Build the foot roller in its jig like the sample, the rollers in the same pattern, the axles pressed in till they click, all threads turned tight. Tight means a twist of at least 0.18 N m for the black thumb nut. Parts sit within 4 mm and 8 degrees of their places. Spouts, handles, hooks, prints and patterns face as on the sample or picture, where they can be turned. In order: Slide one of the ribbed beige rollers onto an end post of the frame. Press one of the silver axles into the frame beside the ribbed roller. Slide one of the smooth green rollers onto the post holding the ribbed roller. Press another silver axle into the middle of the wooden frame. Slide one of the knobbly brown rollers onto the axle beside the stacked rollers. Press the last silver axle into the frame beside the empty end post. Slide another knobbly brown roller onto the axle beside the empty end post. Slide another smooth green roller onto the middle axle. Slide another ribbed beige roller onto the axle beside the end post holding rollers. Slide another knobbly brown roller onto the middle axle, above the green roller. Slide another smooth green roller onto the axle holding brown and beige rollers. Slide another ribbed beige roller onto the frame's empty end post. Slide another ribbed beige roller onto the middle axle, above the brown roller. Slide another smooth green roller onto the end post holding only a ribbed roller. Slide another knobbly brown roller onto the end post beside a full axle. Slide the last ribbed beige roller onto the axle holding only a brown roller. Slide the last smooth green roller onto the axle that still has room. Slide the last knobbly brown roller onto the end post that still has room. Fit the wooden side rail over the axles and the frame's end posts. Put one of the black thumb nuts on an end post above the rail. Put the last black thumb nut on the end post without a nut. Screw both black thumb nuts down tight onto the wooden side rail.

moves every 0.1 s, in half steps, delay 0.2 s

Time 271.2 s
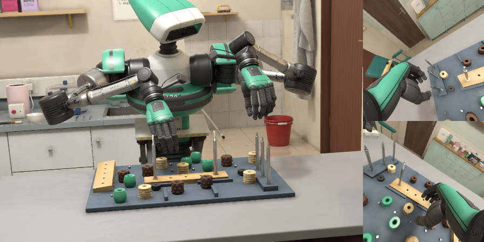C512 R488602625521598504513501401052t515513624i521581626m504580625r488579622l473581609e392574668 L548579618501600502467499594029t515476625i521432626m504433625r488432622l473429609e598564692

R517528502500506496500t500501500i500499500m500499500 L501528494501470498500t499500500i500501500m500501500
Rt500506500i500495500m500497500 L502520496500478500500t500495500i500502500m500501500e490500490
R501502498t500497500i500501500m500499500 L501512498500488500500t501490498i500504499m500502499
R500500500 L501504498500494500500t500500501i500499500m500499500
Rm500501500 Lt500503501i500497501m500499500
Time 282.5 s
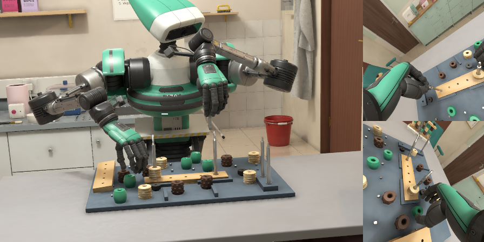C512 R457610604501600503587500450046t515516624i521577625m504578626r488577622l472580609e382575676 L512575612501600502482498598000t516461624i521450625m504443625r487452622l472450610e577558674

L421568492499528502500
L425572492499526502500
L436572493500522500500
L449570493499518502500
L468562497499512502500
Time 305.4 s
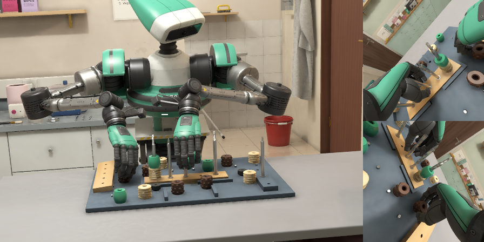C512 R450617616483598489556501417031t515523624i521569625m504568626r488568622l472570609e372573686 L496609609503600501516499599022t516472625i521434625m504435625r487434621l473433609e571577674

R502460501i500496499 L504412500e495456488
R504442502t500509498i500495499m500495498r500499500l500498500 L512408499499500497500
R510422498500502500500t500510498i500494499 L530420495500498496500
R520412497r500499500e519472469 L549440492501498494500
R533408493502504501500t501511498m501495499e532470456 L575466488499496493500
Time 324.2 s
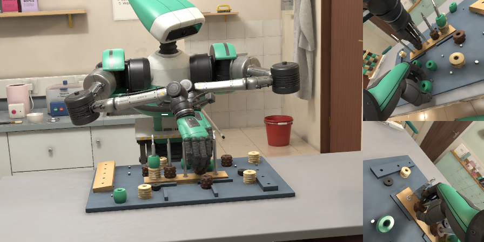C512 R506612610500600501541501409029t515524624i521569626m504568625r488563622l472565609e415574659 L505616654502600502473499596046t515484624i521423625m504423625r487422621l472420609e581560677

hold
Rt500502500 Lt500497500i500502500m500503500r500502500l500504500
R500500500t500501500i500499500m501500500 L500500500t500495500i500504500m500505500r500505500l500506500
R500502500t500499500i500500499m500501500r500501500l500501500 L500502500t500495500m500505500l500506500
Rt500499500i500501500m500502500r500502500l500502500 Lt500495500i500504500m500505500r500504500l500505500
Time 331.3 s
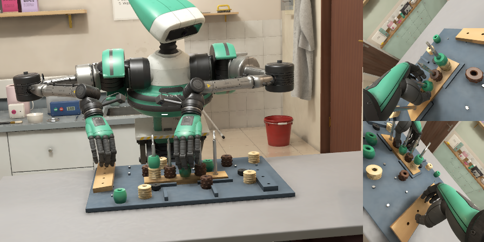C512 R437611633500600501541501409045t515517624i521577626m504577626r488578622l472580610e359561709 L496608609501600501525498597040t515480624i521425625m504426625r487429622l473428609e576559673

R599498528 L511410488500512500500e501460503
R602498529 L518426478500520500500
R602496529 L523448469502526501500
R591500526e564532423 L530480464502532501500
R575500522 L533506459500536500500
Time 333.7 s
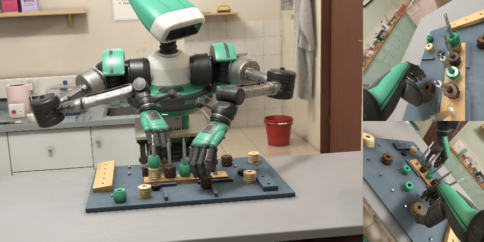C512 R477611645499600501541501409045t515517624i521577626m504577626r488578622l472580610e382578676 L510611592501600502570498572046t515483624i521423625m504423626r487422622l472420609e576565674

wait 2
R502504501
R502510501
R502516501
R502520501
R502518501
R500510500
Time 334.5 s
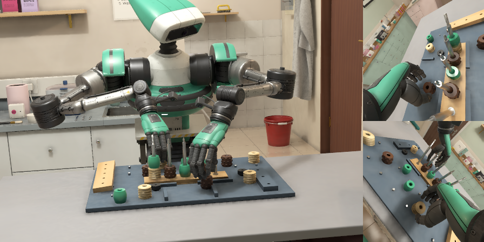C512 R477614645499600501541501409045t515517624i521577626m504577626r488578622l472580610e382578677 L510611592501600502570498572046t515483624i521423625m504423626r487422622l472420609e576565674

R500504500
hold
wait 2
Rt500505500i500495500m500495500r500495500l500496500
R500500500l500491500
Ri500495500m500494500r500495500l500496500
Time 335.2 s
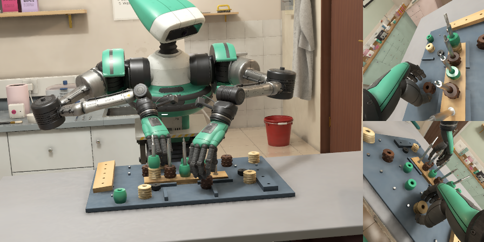C512 R477616645499600501541501409045t515517624i521577625m504577626r488578622l472580610e382580677 L510611592501600502570498572046t515483624i521423625m504423626r487422622l472420609e576565674

Rt500503500i500495500m500495500r500495500l500497500
R499500502t500503500l500498500
R500498500t500503500
R499490497t500501500i500498500m500499500
R502478492t500507499i500495499m500497499r500493500l500493500
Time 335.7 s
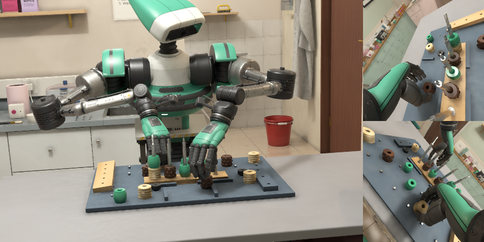C512 R477616645499600501541501409031t515522624i521569626m504569626r488570622l472573610e382580677 L510611592501600502570498572046t515483624i521423625m504423626r487422622l472420609e576565674

R504462480t500508499
R507450465t500507499
R511438449
R512430439i499495499m501496499r500498500l501498499
R513426432t500505499i499496499
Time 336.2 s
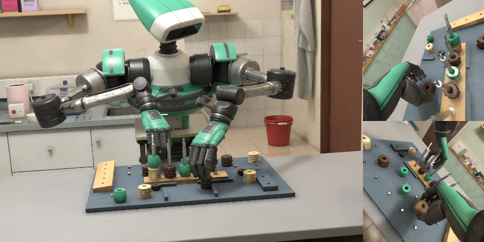C512 R478609640499600501541501409028t515524624i522567625m504568625r488563622l472565610e384577675 L510611592501600502570498572046t515483624i521423625m504423626r487422622l472420609e576565674

R515426429t500504499i500497499m500497499e533464468
R513428428i500498500m500498500e535462469 L499498502
R513432430t500504499e537466472
R511442436t500503500e536472476
R511452445t500502500
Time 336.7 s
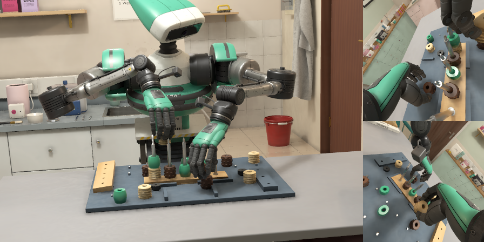C512 R482590621499600501541502409028t515524624i521567625m504567625r488561622l473563609e394569666 L510611592501600502570498572046t515483624i521423625m504423626r487422622l472420609e576565674

R509468462i500499500
R505480478
R501492489t501502500
hold
R500498500m500499499
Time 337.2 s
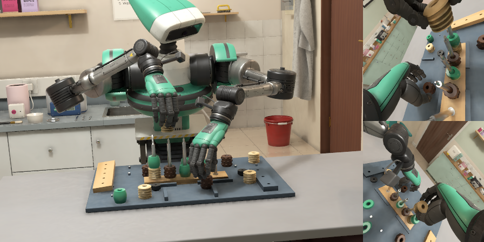C512 R485579609499600502541502409029t515523625i521567626m504567626r488561622l473563609e402563661 L510611592501600502570498572046t515483624i521423625m504423626r487422622l472420609e577565674

hold
Rm500499500
hold
Rt499502499
hold
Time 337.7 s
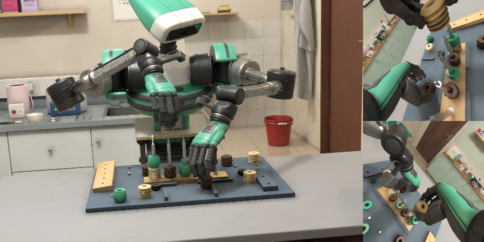C512 R485578608499600501541501409029t516523625i521567626m504567625r488561622l473563609e402563661 L510611592501600502570498572046t515483624i521423625m504423626r487422622l472420609e577565674

L500500500
R501504503t500502500 L502504501
R501512503 L502510501
R501522503 L504516502
R501530503 L502520501
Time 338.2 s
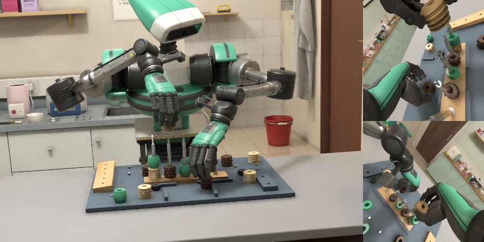C512 R485579608499600501541501409029t515523624i521567626m504567626r488561622l473563609e402563661 L510612592501600502570498572046t515483624i521423625m504423626r487422622l472420609e577565674

R502536501 L502518501
R500538500 L500512500
R500542500
R498548499
R498560499
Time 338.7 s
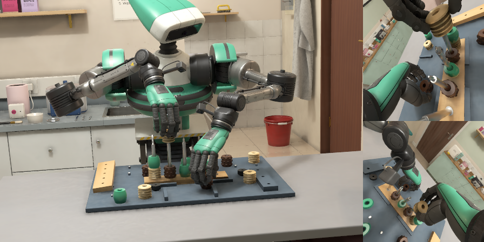C512 R485587608499600501541501409029t515523625i521567626m504567626r488561622l473563609e401567662 L511616592501600502570497572046t515483624i521423625m504423626r487422622l472420609e577567674

R500566500
R500550500e491516509
R499528502
R499510502
hold
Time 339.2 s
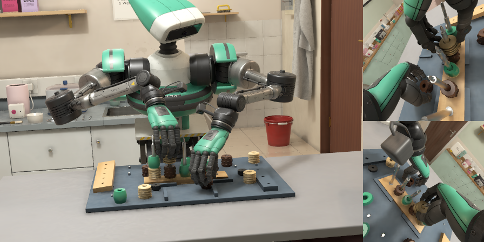C512 R485602608499600501541501409029t515523625i521567626m504567626r488561622l473563609e399574664 L511616592501600502570498572046t515483624i521423625m504423626r487422622l472420609e577567674

hold
hold
R500500500t500501500m500499500 L499500502t500494500i500504500m500505500r500505500l500504500
Rt500501500i500499500m500499500 L499502502
Rt500499500i500501500m500501500r500501500l500501500 Li500504500m500506500r500505500l500504500
Rt500498500i500502500m500502500r500502500l500502500 Lt500496500i500504500m500505500r500505500l500504500
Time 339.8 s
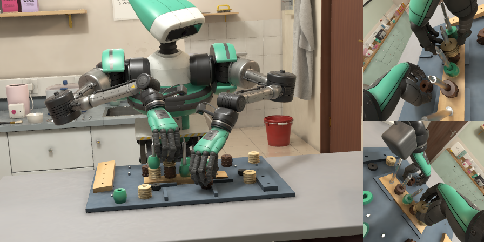C512 R485604608499600501541501409030t515522625i521567626m504567626r488561622l473563609e398574665 L511616592501600502570498572043t515482624i521424625m504424626r487423622l472421609e577567674

Rt500497500i500503500m500503500r500503500l500503500 Li500504500r500504500l500504500
R500498500t500497500i500505500m500505500r500505500l500505500 Lt499500500i500499500m500501500l500504500
R500488500t500493500i500509500m500509500r500515500l500514500 L500498500t500495499i500502500m500502499r500505500l500506500
R501474503t500496500r500513500 L500496500t501488497i500505499m500504498
R502456505m500504499r500509500l500509500 Lt501483496i500509498m500506498
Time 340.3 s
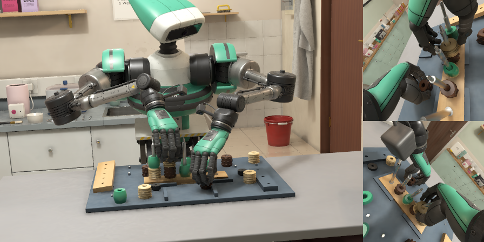C512 R485604608499600501541501409036t515519625i521570626m504571626r488564622l473567609e398574665 L511617592501600502570498572032t515477624i521430625m504431626r487431622l472428609e577567674

R503440511 Lt501485496
R511434526t500501500 L499490502t500492498i499505499r500501500l500501500
R516442542 L498478504499498502500
R521468559i500499499 L496460507499494502500
R526498570e504496497 L491442513498490499500t500491498m501505499e507468499
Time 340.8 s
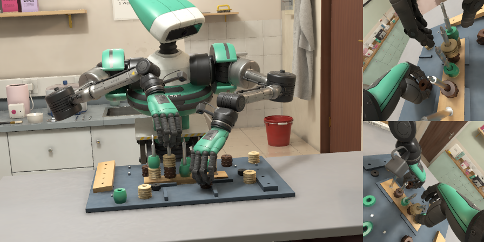C512 R486592611499600501541501409047t515516625i521578626m504578625r488578622l473580609e400569663 L511616592501600502570497572027t515473624i521431625m503431625r487435622l472433609e577567674

R527528573 L482422520499484497500e505456498
R524550570 L477410526501478498500e503452499
R523568562 L474410532500472500500t500489497i500505499
R521574554 L471418534500470500500t500487497i500506499m500506498r500501500l500501500
R517570545 L468432535500468500500
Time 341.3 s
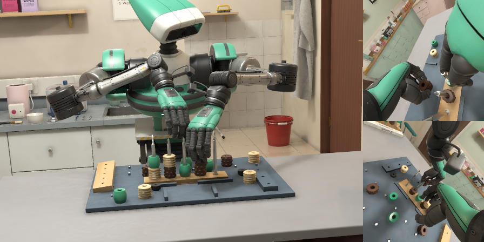C512 R492593629499600501541501409046t515516625i521577625m504578625r488578622l473580609e401570662 L507598596501600501560498580028t515474624i521431625m504431625r487436622l472434609e578558675

R513558534 L467444537501466498500t500489498
R508538523 L471458534501470498500t500490498i500505499
R505522512 L476470528500474500500t500492498i500504499m501505499
R503510504 L482480520500482500500t500494499i500503500m501504499
L489488512500488500500t500495499i499502500
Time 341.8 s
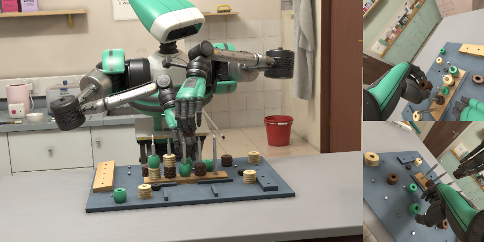C512 R496610640499600501541501409046t515516625i521577625m504578625r488578622l473580609e402579664 L499581605501600501534498594027t515474624i521432625m504431625r487437621l472434609e576548673

L494494506t500497500i499501500m500503499
Lt500498500
hold
Lt500498499i500500499
hold
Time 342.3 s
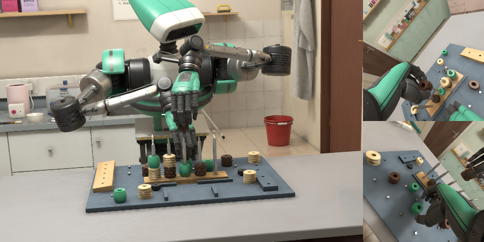C512 R497611641499600501541501409046t515516625i521577625m504578625r488578622l473580609e402579664 L496578608501600501525499597029t515475624i521431625m504431626r487437621l472435609e573546673

Li500499500
Lt500494499i500502500m500503499
Lt500490499i500504500m500504499
L500500500t500488498i500506499m500505499
R499504502 L500504500t500490498i500505499
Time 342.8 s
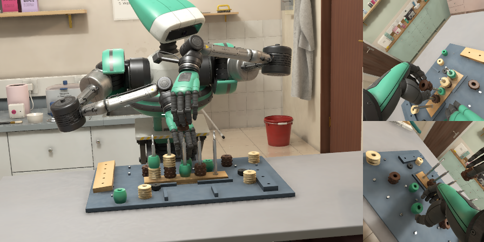C512 R497611641499600501541501409046t515516625i521577625m504578625r488578622l473580609e402579664 L496578608501600501525498597030t515475624i521431625m504432626r487437621l472435609e573546673

R501512503 L499512502t500493498i500504499r500501500l500501500
R502518501 L501522503t500495499i500503500m501504499e504500502
R502522501 L502532501t500497500i500502500
R500518500 L500536500i500501500
R500510500 L500540500t500496499
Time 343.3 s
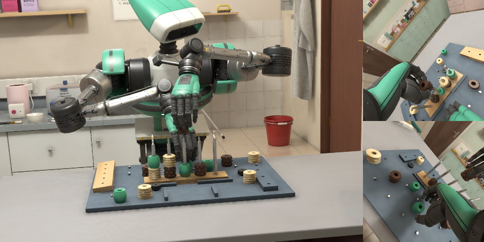C512 R497614641499600501541501409046t515516625i521577625m504578625r488578622l473580609e402580665 L496581608501600501525498597028t515475624i521432625m504431626r487437621l472435609e574546673

R500504500 L500544500t500496499m500503499
L502550501t500497499
L502560501i499500500
L500564500t500498500
L500552500
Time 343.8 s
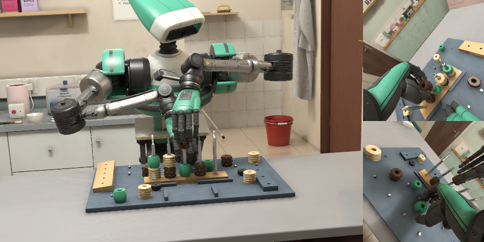C512 R497616641499600501541501409046t515516625i521577625m504578625r488578622l473580609e401582666 L496593608501600501525498597029t515476624i521432625m504432626r487437621l472435609e575551673

L500530500
L499512502m500502499
hold
Li501500500
hold
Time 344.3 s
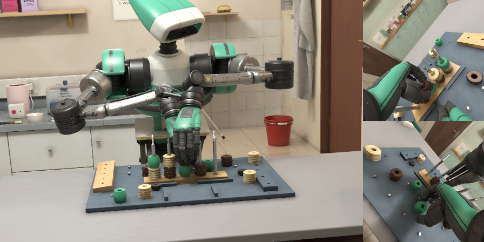C512 R497616641499600501541501409046t515516625i521577625m504578625r488578622l473580609e401582666 L496604608501600501525498597030t515476625i520431625m504432626r487437621l472435609e576557673

hold
R500500500t500503500i500498500m500497500r500497500l500497500 Lt500498500
R500502500t500505500i500496500m500495500r500495500l500494500 L500500500t500499500m500501500
Rt500506499i500496500m500495500r500494500 Lt500501500i500499500m500499500r500499500l500499500
Rt500505499i500496500m500495500r500494500l500495500 Lt500501500i500498500m500498500r500498500l500498500
Rt500504500i500496500m500495500l500496500 Lt500502500i500497500m500498500r500497500l500497500
Ri500496500 L500498500t500503500i500497500m500497500r500497500l500497500
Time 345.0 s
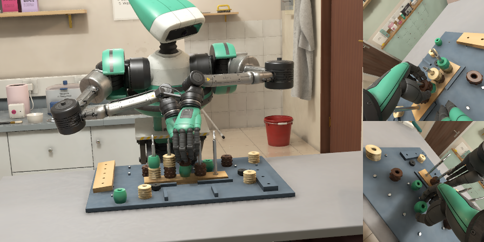C512 R497617641499600501541501409037t515521624i521573625m504573625r488573622l473575609e401582666 L496604608501600501525498597031t515477625i521431626m504431626r487437621l472435609e575557673

R500498500t500501500i499500500m500499500 L500486500t500506500i500494500m500494500r500490500l500490500e500486500
R500496500t500506499i499498500m500499500r500497500l500497500 L502468501t500506500m500493500r500488500l500487500
R498490499t500508498i500497499m500499499 L507446499502502501500l500490500
R497480496t500506498 L515428497501504503500
R495466484t501506498i500496499m500497499e497478494 L536422492502508505500t500500499
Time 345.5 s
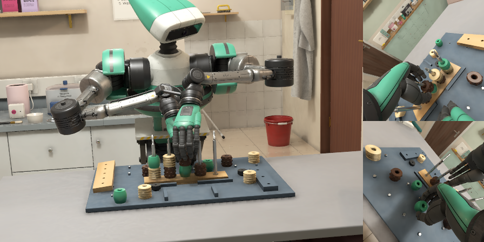C512 R497617641499600501541501409030t515524624i521570625m504569625r488568622l472570609e401582666 L496601608501600501525498597043t515483625i521424626m504425626r487427622l472424610e576554673

R490450472t501508498i500495499 L558428485504512509500
R484436458 L581450480507516513500
R481428447t500510498 L595474476509520514500
R477424440t501511498i499494499m500496499 L597504475508522515500e547520536
R475422437t501512497i499493498 L595530476508520515500
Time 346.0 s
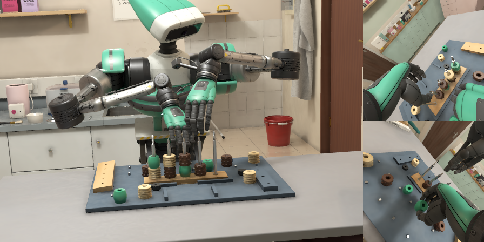C512 R494606635499600501541501409028t515526623i521569625m504569625r488566622l472568609e401576664 L508583605495600504534498594046t515484624i521423626m504422626r487423622l472420610e583551678

R474426434t501513497i499491498m501493498r500498500l500498500 L589554477507518513500
R476430435 L580570477505518512500
R476442442 L567578481503516511500
R479454450 L553576485502512508500
R485468465 L533566493503506504500
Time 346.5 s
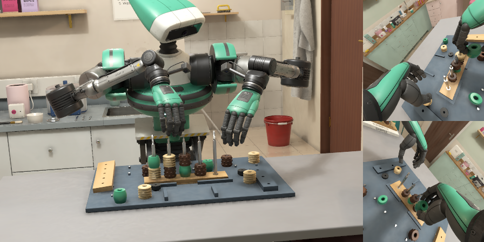C512 R488586617499600501541502409027t515527624i521569625m504569625r488565622l472567609e401567662 L533593600483598513551497586046t515484624i521423626m504422626r487423622l472420610e592559686

R491480479e501484498 L517556498502504501500
R496488491498502499500 L507538499
R497496496t501512497i500493499m500495499 L500522500500500500500
L498510499
Rt500511498
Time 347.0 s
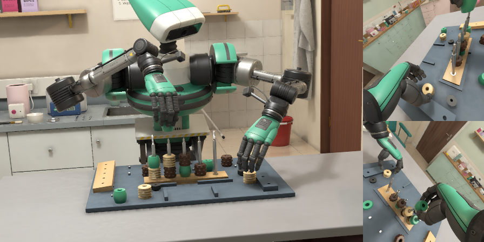C512 R485578608499600501541501409027t515526624i521569625m504569625r488564622l472566609e402562661 L541609598480597516557498582046t515484624i521423626m504422626r487423622l472420610e593567687

Rt500510498i500494499
Rt500508498i500495499m500496498
Rt500506499i499497499m500497499
Rt500504499m500498499
Rt500504499i500498499m500497499
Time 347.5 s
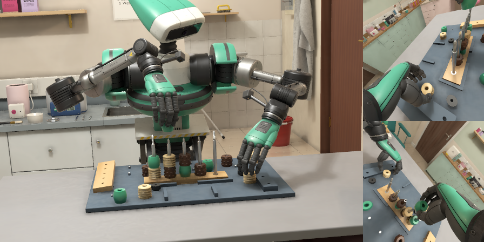C512 R485578608500600501540501409028t515526624i522569625m504569625r488564622l472566609e402562661 L541611598480597516556498583046t515484624i521423626m504422626r487423622l472420610e592568687

hold
Rt501509498i500496499 L501500503
R501504503t501512497i499494499m501496498 L503504504
R503512504t501514497i499493499m501495499 L503510504
R502522505 L503516504e504500502
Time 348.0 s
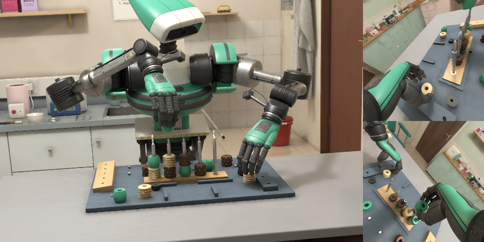C512 R485579608500600501540501409028t515525624i521569625m504569625r488564622l472566609e402563661 L541611598480597516556498583046t515484624i521423626m504422626r487423622l472420610e593568687

R500532504i500492498m500494498r500499500l500499500 L503522504
R499538502t500510498i500493499m500494498 L502518501
R500538500t500507499i500495499m500496499 L502512501
R499540502t500506499i499496499
R499542502t500505499i499497499m500497499
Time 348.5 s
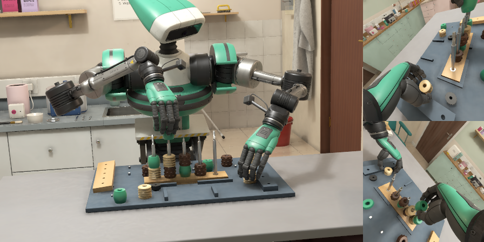C512 R485585609500600501541501409027t515526624i521569625m504569625r488564622l472566609e400566662 L542615598480597516556498583046t515484624i521423626m504422626r487423622l472420610e593569688

R499534502t500503499i500498499m500498499
R499522502t500502500i500499500
R500512500
Rt501506499i500497500m501496499
Rm501497499
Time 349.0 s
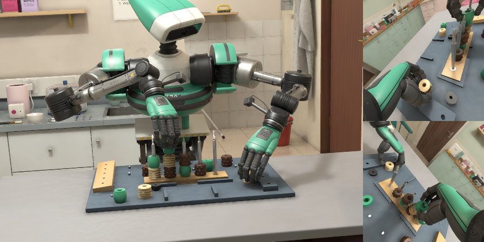C512 R485595609500600501541501409029t515525624i521569625m504569625r488563622l472566609e399571663 L542616599480597516556498583046t515484624i521423626m504422626r487423622l472420610e593569688

Rt500505499r500499500l500499500
Rt500503500i500498500m500498500 Lt500497501i500503500m500504500r500503500l500501500
Rt500501500i500499500m500499500 L500500500t500495501i500505500m500506500r500505500l500507500
R502500501t500499500i500501500m500501500r500501500l500501500 Lt500495500i500506500m500506500r500505500l500509500
Ri500502500r500503500l500503500 Lt500495500i500506500m500506500r500505500l500503500
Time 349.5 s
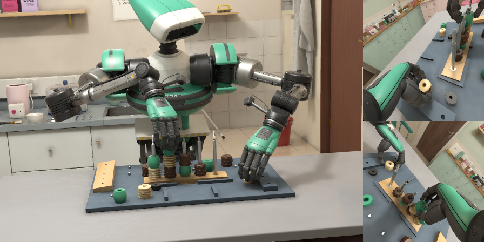C512 R485596609500600501541501409029t515525625i521569626m504569625r488563622l472565609e399571664 L542616599480597516556498583045t515483624i521424626m504423626r487423622l472420610e593569688

R499500502t500498500i500502500m500502500r500503500l500504500 L499500502t500497499i500501499m500501499r500504500l500503500
Rt500497500i500503500m500503500r500504500 Lt501492498i499504499m500502499
R499498502t500494500i500505500m500506500r500507500l500507500 L500498500t500500499i499500500
R500486500t500493500i500506500m500506500r500512500l500511500 L500486500t500495500i500504500m500503500r500505500l500506500
R498470499t500495500 L499472502t501489498i500507499m500504499
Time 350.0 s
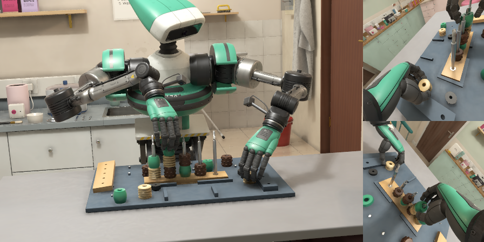C512 R485596609500600501541501409034t515522625i521571626m504571626r488566622l472568609e399571664 L542616599480597516556498583031t515476624i521430625m504430625r487431622l472428610e593569688

R495454493t500498500e503474495 L496452503500498500500t501484496i500508498m500505499
R491444484l500502500e504468493 L490434506500496500500
R479448464 L478416511500492500500t500487497i500508498m500506499r500502500l500501500
R467466446 L468410517500488500500t500490498
R461496432 L458408523500482500500t500491498i499507498
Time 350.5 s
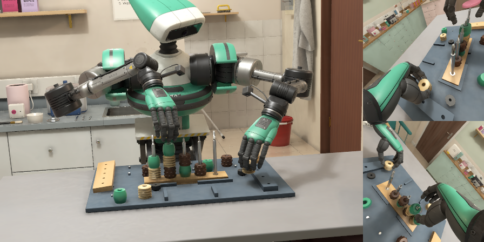C512 R484587607500600501541501409046t515516625i521577626m504577626r488578622l472579609e400566662 L541606599480597516555498584027t515473624i521432625m504431625r487436621l472434610e594565688

R456528425 L449412527500478500500t500493499i499505499m501504499e504458502
R457556427 L444422529501476498500t500495499i500503500
R462572435 L441436530501476498500t500496499i500502500m500503499
R468580445 L447460528500478500500t500497500m500502499
R475580457 L456478522499480502500t500498500i500501500
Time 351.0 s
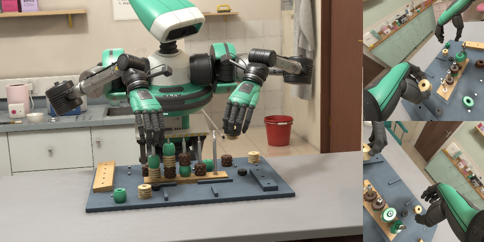C512 R474589589500600501541501409046t515516625i521577626m504577626r488578622l472580609e400566662 L529583605478597512539498592028t515475624i521432625m504431626r487437621l472435610e595555689

R485570472 L471494516500488500500
R492558485 L484502509500494500500t500498500
R497540494 L493502505
R500522500 L496500503502498501500t500498500m500501500
R501510503 L500500500
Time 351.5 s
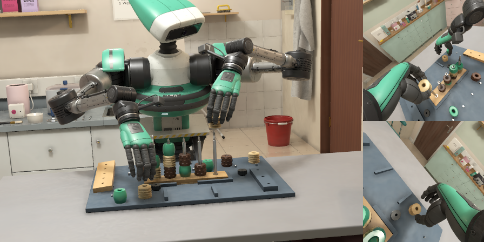C512 R468608579499600501541501409046t515516625i521577626m504577626r488578622l472580609e402573663 L518577609476597508525499597029t515476625i521432626m504431625r487437621l472435610e594552687

L500500500500500500500i499500500
Lt501499499
R500498500
hold
Lt500499500
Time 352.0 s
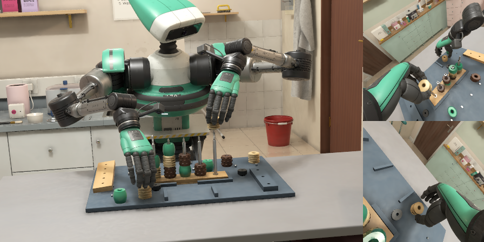C512 R468612579499600501541501409046t515516625i521577626m504577626r488578622l472580609e402575663 L518578610476597508525498597030t515476625i521432626m504431626r487437621l472435610e593552687

Lt500496499i501501499
Lt500495499i501502499m500502499
R500500500 L500500500l500501500
R500504500 L502506501t500494499i500503500m500503499
R500510500 L502516501t500492499i499504499
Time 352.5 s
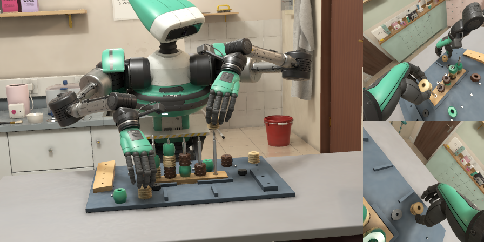C512 R468612579499600501540501409046t515516625i521577626m504577626r488578622l472580609e402575663 L518578610476597508525498597029t515476624i521432625m504431626r487437621l472435610e593552687

R502518501e496500500 L502532501m500504499
R501522503e496502503 L500542500e506510506
R499518502 L499544502t500495499i500502500m501503499
R500508500 L499542502t499496499
L501560503t499497500
